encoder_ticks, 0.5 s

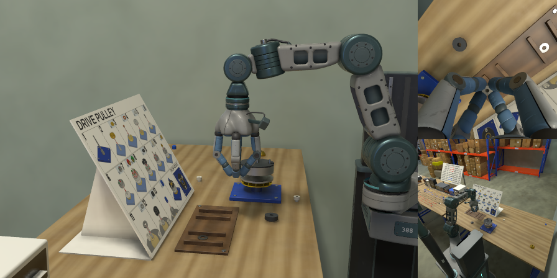R joints 30 54 13 92 -1 76 1, 250 -457 136, 0 1 -100, 11 -99 -1, 12, tips 0 -16 157, 15 0 157, 0 15 158, -15 0 157. Torso joints 534. Base. Camera 1457 -275 473, -96 -20 -21, -21 98 1
2384,2660,2192,3091,2041,2913,2062,12,0,-16,157,15,0,157,0,15,158,-15,0,157,534,0,0,2048

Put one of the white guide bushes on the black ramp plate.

2525,2713,2143,3100,2072,2954,1745,0,0,-7,153,4,0,151,0,2,151,-3,0,151,534,0,0,2048
